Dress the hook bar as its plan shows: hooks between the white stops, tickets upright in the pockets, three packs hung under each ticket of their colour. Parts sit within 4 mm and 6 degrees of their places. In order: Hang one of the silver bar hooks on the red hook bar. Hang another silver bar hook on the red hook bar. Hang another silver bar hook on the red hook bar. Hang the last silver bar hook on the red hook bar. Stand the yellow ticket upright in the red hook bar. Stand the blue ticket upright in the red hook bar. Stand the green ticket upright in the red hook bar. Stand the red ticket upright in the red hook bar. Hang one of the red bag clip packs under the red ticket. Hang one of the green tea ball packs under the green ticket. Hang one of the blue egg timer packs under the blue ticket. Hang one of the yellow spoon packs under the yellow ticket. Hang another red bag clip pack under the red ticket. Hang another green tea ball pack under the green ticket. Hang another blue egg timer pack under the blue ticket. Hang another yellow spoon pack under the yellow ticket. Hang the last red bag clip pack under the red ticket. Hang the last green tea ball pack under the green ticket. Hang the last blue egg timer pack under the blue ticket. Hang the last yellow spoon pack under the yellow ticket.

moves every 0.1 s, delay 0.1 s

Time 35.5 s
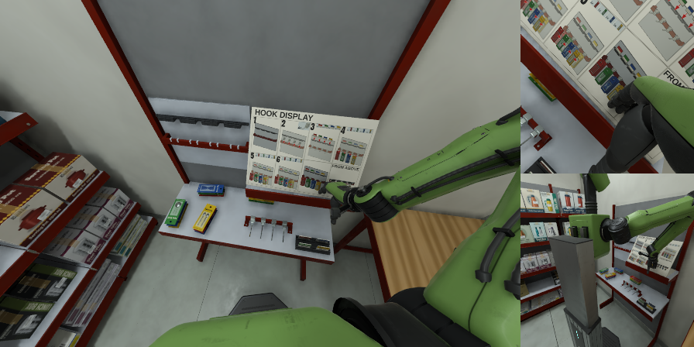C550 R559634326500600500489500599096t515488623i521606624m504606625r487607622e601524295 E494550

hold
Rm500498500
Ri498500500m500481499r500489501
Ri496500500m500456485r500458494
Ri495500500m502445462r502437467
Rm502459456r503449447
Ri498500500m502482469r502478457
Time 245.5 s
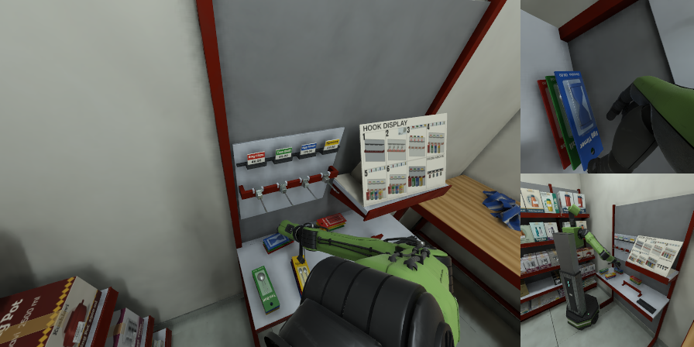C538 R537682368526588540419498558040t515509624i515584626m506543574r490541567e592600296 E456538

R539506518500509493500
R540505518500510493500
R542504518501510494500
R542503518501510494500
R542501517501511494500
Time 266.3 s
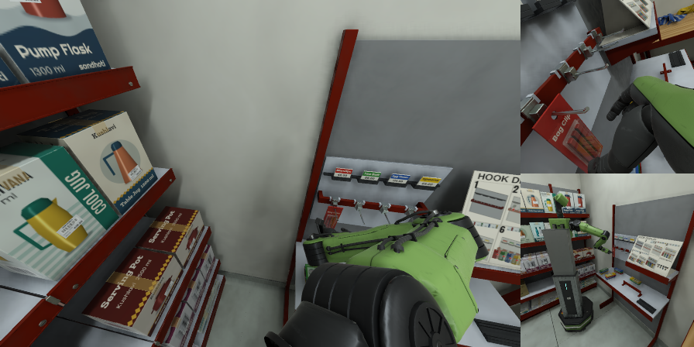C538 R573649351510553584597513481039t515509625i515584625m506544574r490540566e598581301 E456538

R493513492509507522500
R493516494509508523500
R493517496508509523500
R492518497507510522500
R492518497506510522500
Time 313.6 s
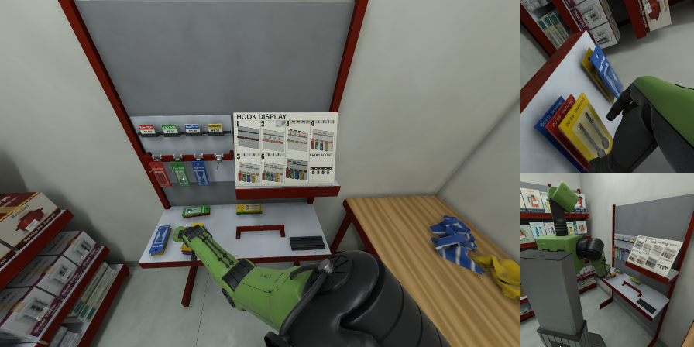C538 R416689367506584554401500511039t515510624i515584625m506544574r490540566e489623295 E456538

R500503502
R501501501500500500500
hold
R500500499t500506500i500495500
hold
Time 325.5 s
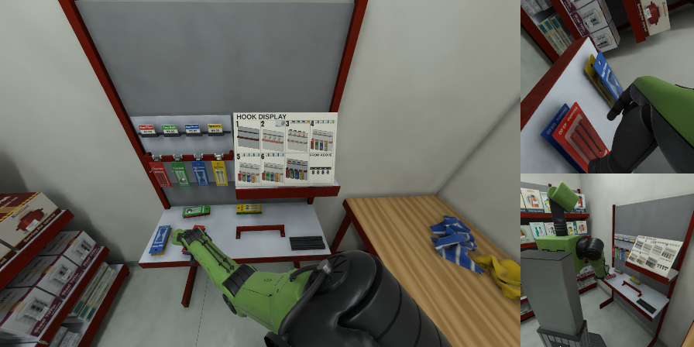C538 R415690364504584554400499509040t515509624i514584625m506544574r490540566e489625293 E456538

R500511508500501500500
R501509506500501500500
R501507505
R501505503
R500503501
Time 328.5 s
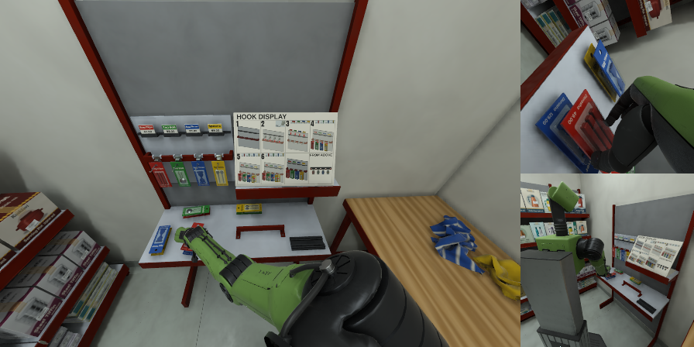C538 R415688368504582556401498510025t515519624i515573625m507544564r490541557e489624295 E456538

R498463507510498505500
R500459508513497506500
R502456507516497507500
R504455506518497507500
R506455505518497507500
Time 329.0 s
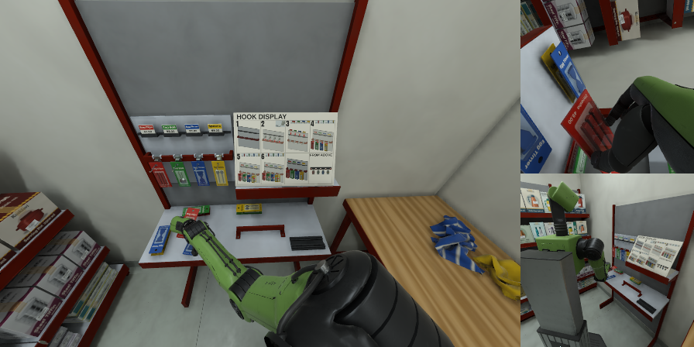C538 R415666372492566575401485503025t515519624i515573625m507545562r490543556e496630288 E456538

R507454503519498507500
R509454501519498507500
R511454499519499506500
R513454498519499506500
R514454496519500506500
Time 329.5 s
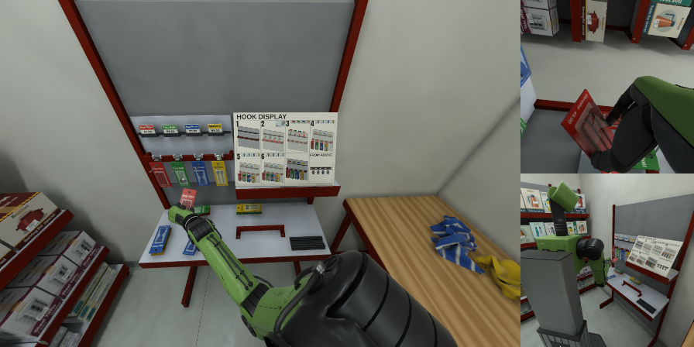C538 R419640373484536592404474493025t515519624i515573625m507545562r490543556e503635281 E456538

R515455494519500506500
R516455492518501506500
R517455491518501506500
R518455489518502506500
R519456488518502506500t500510499
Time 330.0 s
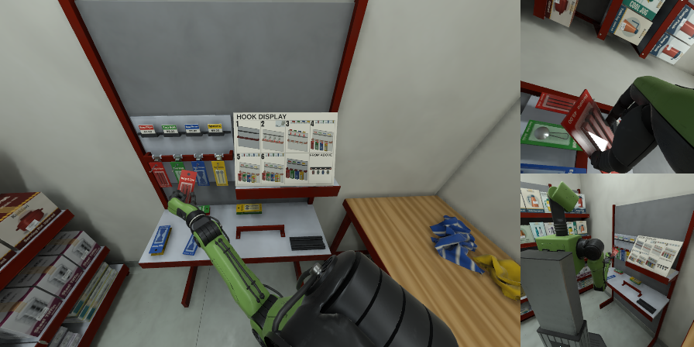C538 R429611368484498599407466484025t515519624i515573625m507545562r490543556e510638276 E456538

R519457486517503506500
R519457484517503506500
R520459483516503506500
R519462483515503505500
R517469485513503505500
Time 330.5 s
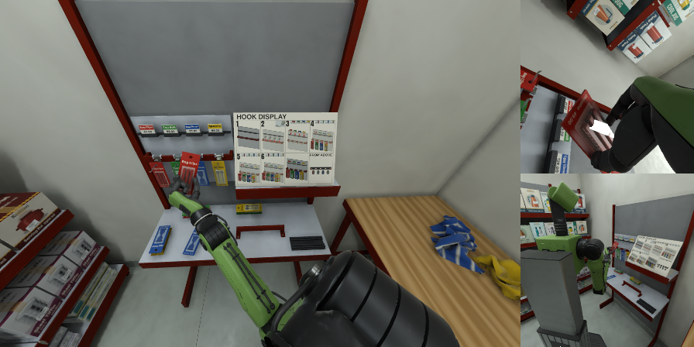C538 R439591361490472595410463479026t515518624i515573625m507545562r490543556e515639272 E456538

R514475487510503504500
R511482490507502503500
R507487493505501502500
R504494496503501501500
R501498499
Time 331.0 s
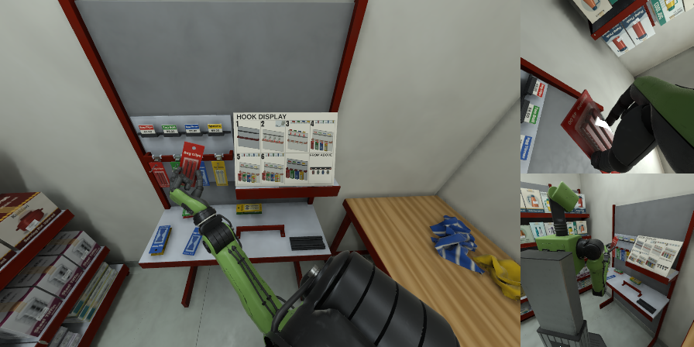C538 R444581356495460591411461478026t515518624i515573625m507545562r490543556e517640270 E456538

hold
hold
hold
B502500505
B507500514
R499500500 B512500525
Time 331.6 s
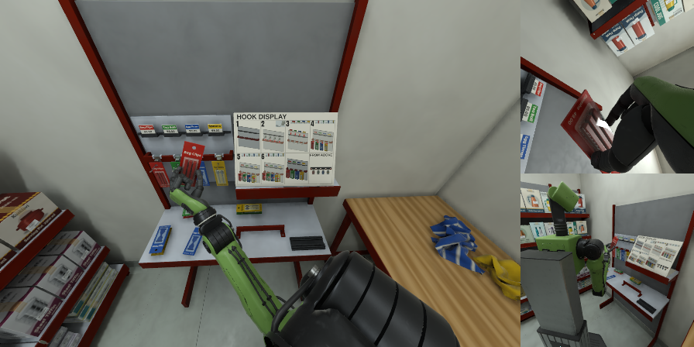C538 R444581356495459591411461478026t515518624i515573625m507545562r490543556e515640271 E456538

B516500534
B521501544
B525501553
R498500500 B528502560
B531502566
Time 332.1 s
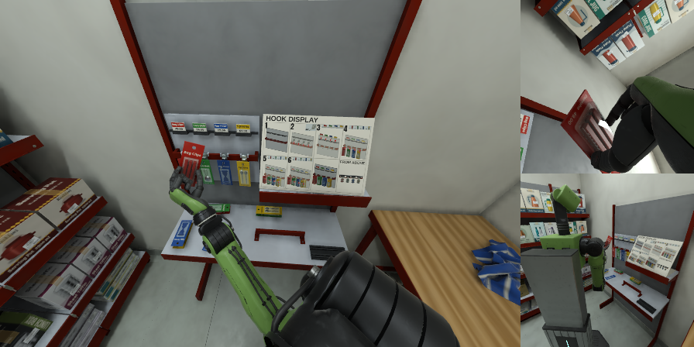C538 R444581356495460591411461478026t515518624i515573625m507545562r490543556e514640271 E456538

B535502571
B537502575
B538503580
B539503582
B539503581
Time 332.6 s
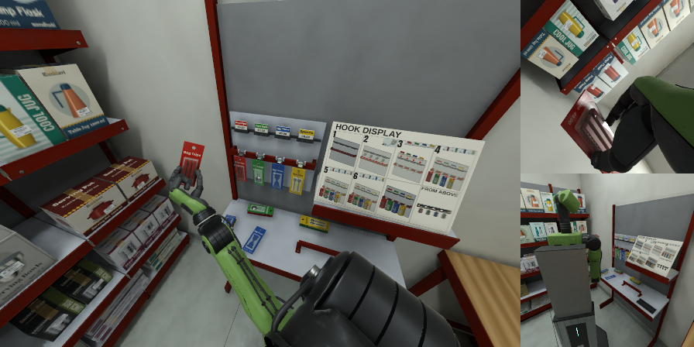C538 R444581356495460591411461478026t515518624i515573625m507545562r490543556e516640270 E456538

B539503581
B538503580
B537503576
B535503571
B532502565
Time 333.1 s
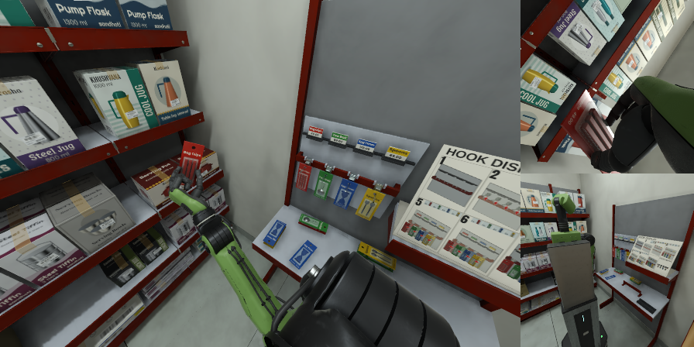C538 R444581356495460591411461478026t515518624i515573625m507545562r490543556e513640271 E456538

B529502559
B525502552
B521501544
B517501534
B513501526
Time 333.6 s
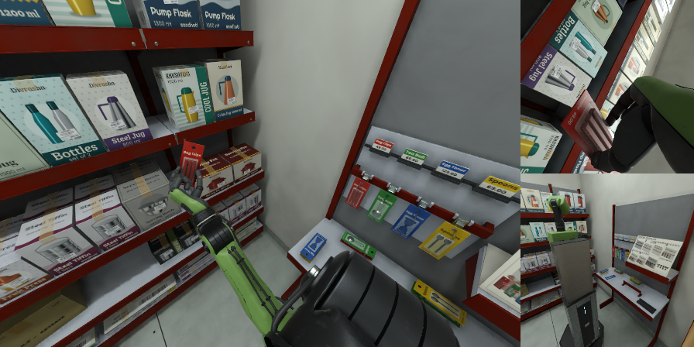C538 R444581356495460591411461478026t515518624i515573625m507545562r490543556e515640270 E456538

R502499499 B508501517
B503501506
B500501495
B499501486
B499501476
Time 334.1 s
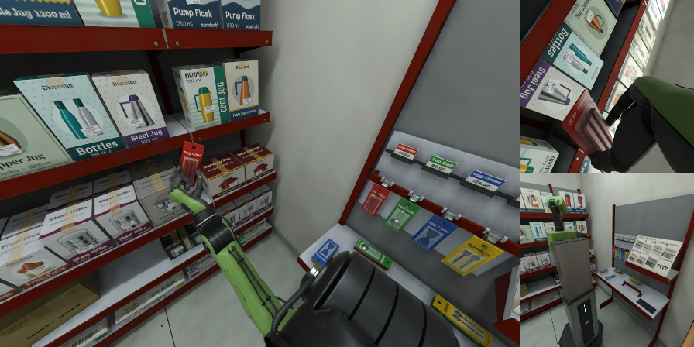C538 R444581356495460591411461478026t515518624i515573625m507545562r490543556e517640270 E456538

B500501466
B500501457
R501500500 B500501448
Rt500511498i502489498 B500501441
B500501434
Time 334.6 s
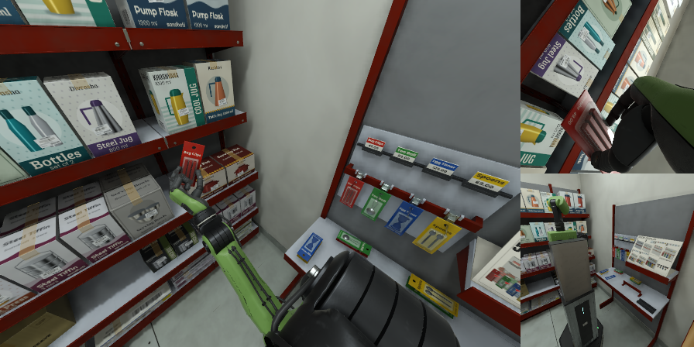C538 R445581356495460591411461478026t515518624i515573625m507545562r490543556e517640270 E456538

B500501428
B501501424
B501501421
B501501418
B500501417
